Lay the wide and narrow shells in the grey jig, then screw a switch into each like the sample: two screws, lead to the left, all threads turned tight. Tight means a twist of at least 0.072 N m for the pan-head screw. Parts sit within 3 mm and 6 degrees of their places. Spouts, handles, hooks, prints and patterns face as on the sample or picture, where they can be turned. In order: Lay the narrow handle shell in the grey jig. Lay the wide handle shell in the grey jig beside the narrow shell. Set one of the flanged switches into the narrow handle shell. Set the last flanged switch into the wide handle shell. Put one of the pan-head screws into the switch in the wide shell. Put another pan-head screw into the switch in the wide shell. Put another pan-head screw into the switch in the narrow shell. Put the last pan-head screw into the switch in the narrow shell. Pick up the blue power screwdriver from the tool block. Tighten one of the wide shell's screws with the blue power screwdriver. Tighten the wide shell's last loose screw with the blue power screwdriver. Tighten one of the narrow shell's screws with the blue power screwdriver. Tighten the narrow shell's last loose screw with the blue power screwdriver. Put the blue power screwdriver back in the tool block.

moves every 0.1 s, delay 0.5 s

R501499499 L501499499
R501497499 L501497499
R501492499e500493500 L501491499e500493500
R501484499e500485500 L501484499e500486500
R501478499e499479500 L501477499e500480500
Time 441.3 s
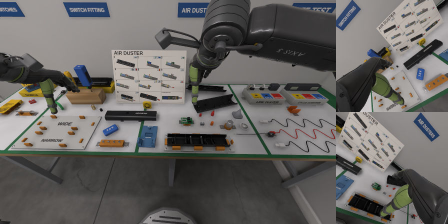C545 R519560336500600499508501600096t515488623i521606624m504606625r487607622l472604602e591522292 L408569337500600500492500400096t515512623i521394624m504394625r487393622l472396602e367537249

R501474499e499478500 L501473499e501476500
R501475499e499478500 L501475499e500477500
R501477498e500479500 L501477499e500479500
R501479498e500479500 L501478499e500480500
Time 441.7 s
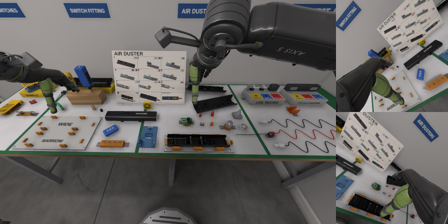C545 R519560336500600499508501600096t515488623i521606624m504606625r487607622l472604602e591522292 L408568337500600500492500400096t515512623i521394624m504394625r487393622l472396602e367537249

R501480499e500480500 L501479498e500481500
R501481499e500481500 L501480498e500482500
R501481498e500482501 L501481499e500482500
R501479498e500481501 L501479499e500480500
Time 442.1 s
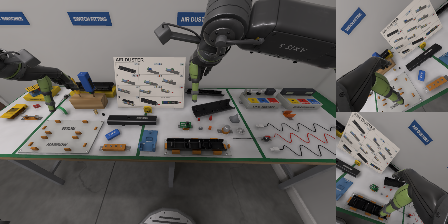C545 R519558336500600499508501600096t515488623i521606624m504606625r487607622l472604602e591522292 L408567337500600500492500400096t515512623i521394624m504394625r487393622l472396602e367537249

R501478499e500479500 L501478499e500479500
R502481499e500480500 L501480499e500481500
R501486499e500483501 L501485498e499485500
R501492499e500490502 L501492498e499492500
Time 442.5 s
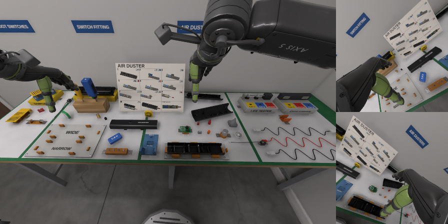C545 R519558336500600499508501600096t515488623i521606624m504606625r487607622l472604602e591522292 L408567337500600500492500400096t515512623i521394624m504394625r487393622l472396602e367537249

hold
hold
hold
hold
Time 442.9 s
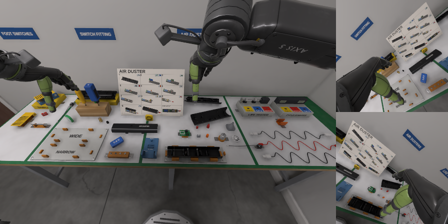C545 R519559336500600499508501600096t515488623i521606624m504606625r487607622l472604602e591521292 L408567337500600500492500400096t515512623i521394624m504394625r487393622l472396602e367536249

hold
hold
Ri501500500r500487501l500497502
Ri502500500m501500500r500460494l502476507
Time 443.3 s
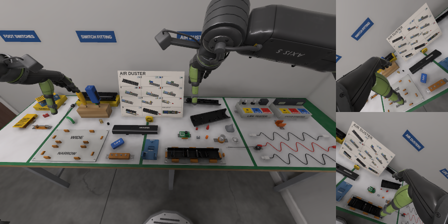C545 R519561336500600499508501600096t515488623i521606624m504606625r487607622l472604602e592522292 L408569336500600500492500400096t515512623i521394624m504394625r487393622l472396602e367538249

Ri502500500m502500500r502440468l506444494
Rm502500500r503451451l507441464
Rr502478455l504465454
Rr501496477l501493469
Rl500501487
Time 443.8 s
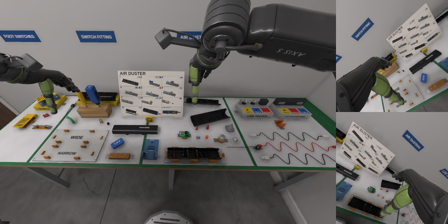C545 R519560336500600499508501600096t515488623i521606624m504606625r487606622l472604602e592522292 L408569337500600500492500400096t515512623i521394624m504394625r487393622l472396602e367537249

Rr500500498
B503496506
Rr500501499 B512486520
B522475538
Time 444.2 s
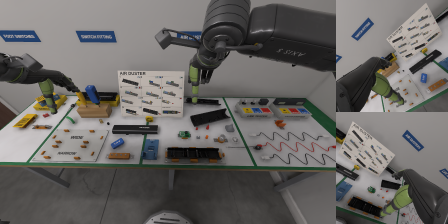C545 R519560336500600499508501600096t515488623i523606624m506606625r490540575l479538573e592522292 L408569337500600500492500400096t515512623i521394624m504394625r487393622l472396602e367537249

B531466552
B536461559
B538458563
B535461560
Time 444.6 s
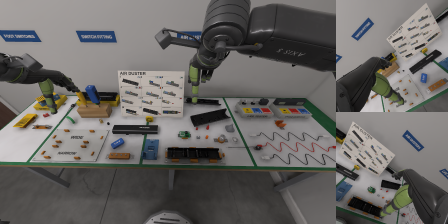C545 R519560336500600499508501600096t515488623i523606624m506606625r490540567l478539560e592522292 L409569337500600500492500400096t515512623i521394624m504394625r487393622l472396602e367537249

B530467551
B521477535
B511488518
hold
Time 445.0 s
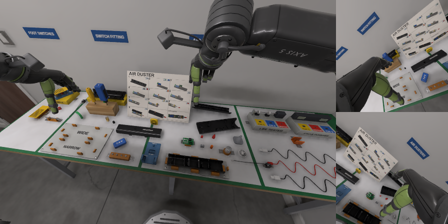C545 R520560337500600499509501600096t515488623i523606624m506606625r490540566l479539560e593522292 L409568337500600500492500400096t515512623i521394624m504394625r487393622l472396602e368536250

hold
hold
hold
hold
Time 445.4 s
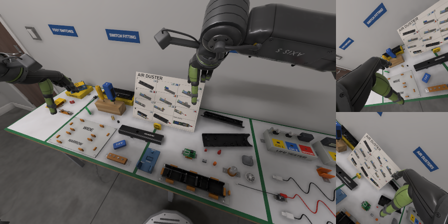C545 R518561336499600499508501600096t515488623i523606624m506606625r490540566l479539560e589522291 L408568336500600499492499400096t515512623i521394624m504394625r487393622l472396602e365538248

hold
hold
hold
hold
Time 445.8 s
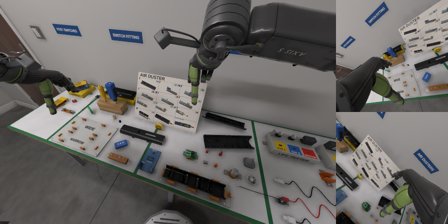C545 R519560335500600499508501600096t515488623i523606624m506606625r490540566l479539560e592522292 L408568336500600500492500400096t515512623i521394624m504394625r487393622l472396602e367538249

hold
hold
R501501499499500502500
R497503496496501505500
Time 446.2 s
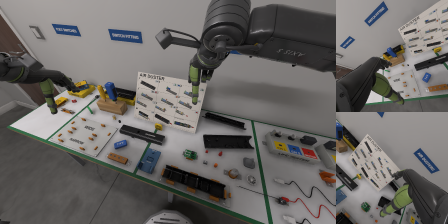C545 R519560336500600499509501600096t515488623i523606624m506606625r490540566l479539560e591522291 L408569337500600500492500400096t515512623i521394624m504394625r487393622l472396602e367537249

R492505493494501508500
R488506491492501511500e502507502
R485507489490503515500e504508501
R482507486487504518500e505511502
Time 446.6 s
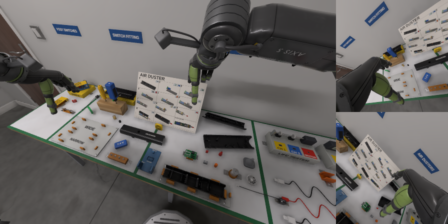C545 R519560336500600499508501600096t515488623i523606624m506606625r490540566l479539560e592522292 L408569337500600500492500400096t515512623i521394624m504394625r487393622l472396602e367537249

R480505483484504521500e505514503
R478502482481506524500e506517503
R476497481478508526500e506517502
R475492481475510527500e506520502
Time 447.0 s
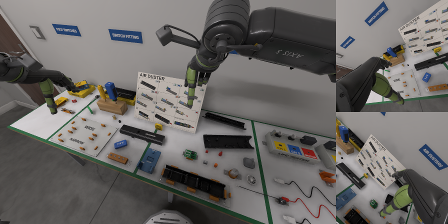C545 R515562334489599491509510599096t515488623i523606624m506606625r490540566l479539560e592524293 L408569336500600500492500400096t515512623i521394624m504394625r487393622l472396602e367537249

R475485482472511529500e507523502
R477477485469513531500e508525501
R480470490465515532500e507523500
R486464497461516532500e509526498
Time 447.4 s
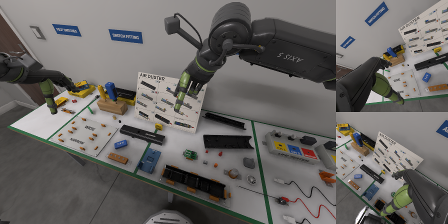C545 R506565327463589474510532594096t515488623i523606624m506606625r490540566l479539560e595530294 L408569337500600500492500400096t515512623i521394624m504394625r487393622l472396602e367537249

R494459506457517533500e509528497
R502457516453517533500e510529495
R512456527450517533500e508529495
R522461537447517533500e508530493
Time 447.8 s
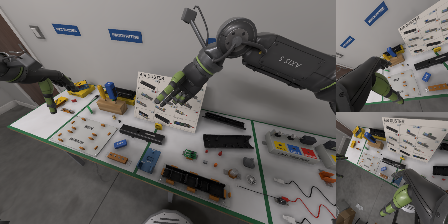C545 R491557319422542454500573568096t515488623i523606624m506606625r490540566l479539560e598540294 L408569337500600500492500400096t515512623i521394624m504394625r487393622l472396602e367537249

R532468546444516534500e510529490
R542478554442515534500
R551493560441513534500
R558507560441512535500
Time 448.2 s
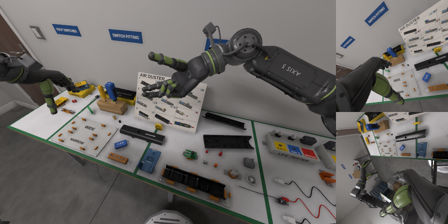C545 R487537322408473473468594516096t515488623i523606624m506606625r490540566l479539560e602551293 L408569337500600500492500400096t515512623i521394624m504394625r487393622l472396602e367538249

R562523559441511536500
R564538555440510538500
R565556551438511539500
R560570542440513537500
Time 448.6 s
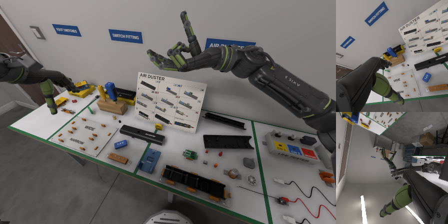C545 R500522345433435537426555462096t515488623i523606624m506606625r490540566l479539560e606562289 L408569336500600500492500400096t515512623i521394624m504394625r487393622l472396602e367538249

R551575530446516531500
R542573519453517524500
R536568510460518519500e500509495
R532563503465520515500e499507497
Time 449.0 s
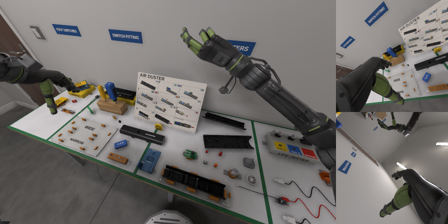C545 R528533373473473592412469465096t515488623i523606624m506606625r490540566l479539560e609574282 L408569336500600500492500400096t515512623i521394624m504394625r487393622l472396602e367538249

R530557497468521513500e499505498
R529553491471521512500e500504498
R529549487473521511500e500504498
R528545483475522510500e500502499
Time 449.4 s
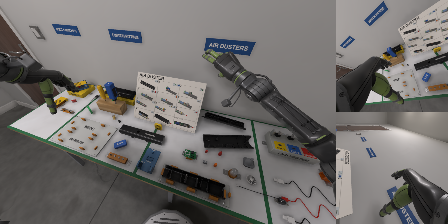C545 R551567387491544589438427530096t515488623i523606624m506606625r490540566l479539560e612580276 L408569336500600500492500400096t515512623i521394624m504394625r487393622l472396602e366538249

R525539481478521509500
R522534480481520507500
R520529480483519505500
R518526480485518504500
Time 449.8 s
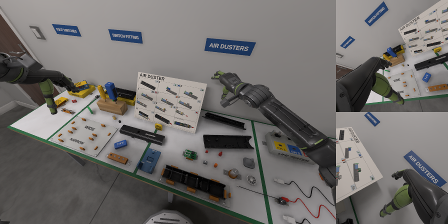C545 R565595385500581559470444577096t515488623i523606624m506606625r490540566l479539560e612583274 L408569336500600500492500400096t515512623i521394624m504394625r487393622l472396602e367538249

R516521481488516503500e500500500
R513516483490514503500e501498500
R512513485491512502500
R509510487493509501500
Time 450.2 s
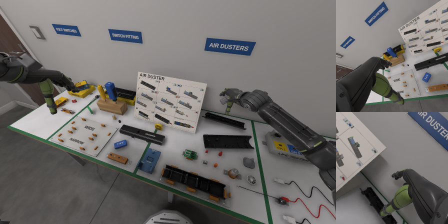C545 R576614377502596528504472596096t515488623i523606624m506606625r490540566l479539560e612584273 L408568336500600500492500400096t515512623i521394624m504394625r487393622l472396602e366537249

R506507490495507501500
R505504493497505500500
hold
hold
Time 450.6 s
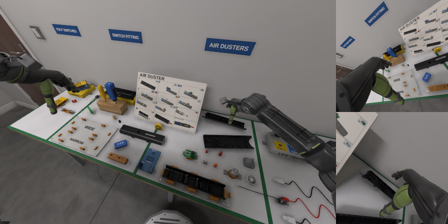C545 R583624368501600509529492595096t515488623i523606624m506606625r490540566l479539560e612585272 L408569337500600500492500400096t515512623i521394624m504394625r487393622l472396602e366537249

hold
hold
hold
R501498498
